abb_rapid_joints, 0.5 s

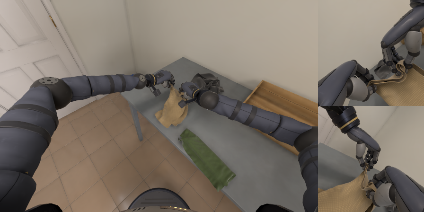R joints 56 46 -73 107 14 -47 62, 616 -128 135, 39 13 -91, 87 28 41, 0, tips 15 43 123, 21 57 126, 4 53 125, -13 49 121, -28 51 109. L joints 83 18 -107 69 -36 1 126, 683 -69 149, 32 -42 -85, -51 68 -53, 0, tips 16 -41 123, 21 -55 126, 4 -51 124, -13 -48 122, -27 -50 109. Torso joints 718. Base. Head 0 50. Camera 128 -1 625, 64 0 -77, 0 -100 0
T_ROB_R: MoveAbsJ [55.7,45.9,-73.1,107.4,14.3,-47.3,62.2], vmax, fine, tool0;
T_ROB_R: g_MoveTo 0.0;
T_ROB_R: Set_thumb [15.2,43.0,123.1];
T_ROB_R: Set_index [20.8,57.5,125.9];
T_ROB_R: Set_middle [4.1,53.2,125.3];
T_ROB_R: Set_ring [-12.7,49.0,121.5];
T_ROB_R: Set_little [-27.6,50.6,108.8];
T_ROB_L: MoveAbsJ [82.6,18.1,-107.3,69.3,-36.5,0.8,126.5], vmax, fine, tool0;
T_ROB_L: g_MoveTo 0.0;
T_ROB_L: Set_thumb [15.9,-41.0,123.3];
T_ROB_L: Set_index [21.1,-54.8,125.6];
T_ROB_L: Set_middle [3.8,-51.3,124.4];
T_ROB_L: Set_ring [-12.6,-47.5,121.6];
T_ROB_L: Set_little [-27.2,-49.8,109.4];
Set_torso [717.7];
Set_base [0.0,0.0,0.0];
Set_head [0.1,50.0];

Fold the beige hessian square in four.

T_ROB_R: MoveAbsJ [55.1,46.2,-73.2,106.1,14.0,-45.9,62.0], vmax, fine, tool0;
T_ROB_R: Set_thumb [16.8,58.2,116.7];
T_ROB_R: Set_index [19.9,43.9,120.8];
T_ROB_R: Set_middle [4.6,47.1,122.2];
T_ROB_R: Set_ring [-12.7,48.9,121.5];
T_ROB_L: MoveAbsJ [80.5,17.1,-105.1,66.6,-37.3,1.7,125.1], vmax, fine, tool0;
T_ROB_L: Set_thumb [16.9,-57.9,116.3];
T_ROB_L: Set_index [20.5,-43.4,121.2];
T_ROB_L: Set_middle [4.7,-48.1,122.9];
